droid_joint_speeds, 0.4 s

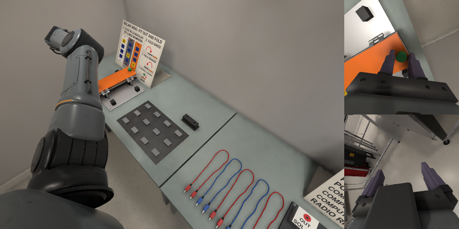R joints -55 56 -92 135 -72 -93 13, -416 -257 949, -78 -20 -59, 15 86 -49, 94. L joints -46 103 -104 48 73 26 -144, -36 854 877, -1 0 -100, -97 24 1, 33. Torso joints 336. Base. Head 72 52. Camera 184 72 1463, 20 59 -78, 95 -32 0

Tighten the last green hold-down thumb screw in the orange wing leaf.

[0.00, 0.00, 0.00, 0.00, 0.00, 0.00, 0.00, 0.00, 0.36, 0.05, -0.12, 0.10, -0.18, 0.19, 0.58, 0.65, -0.002, 0.000, 0.000, 0.000, 0.00, 0.00]
